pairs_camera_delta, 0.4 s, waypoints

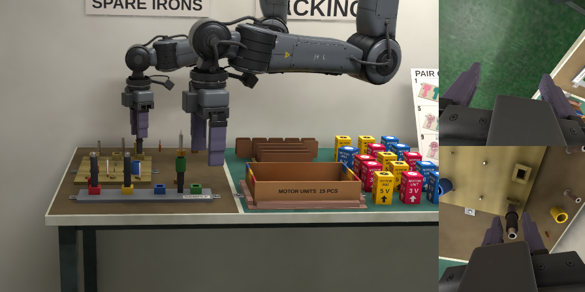R -225 -40 1743, -2 96 27, -52 -24 82, 32. L -23 10 1159, -3 96 27, -33 -26 91, 94. Base. Camera 528, 3 -96 -27

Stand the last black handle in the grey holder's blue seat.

R: position x=+0 y=+6 z=+2 rotation rx=+0.1 ry=+0.2 rz=+0.4 | L: position x=-1 y=+0 z=+0 | base forward=+0 left=+0 turn_left=+0.0
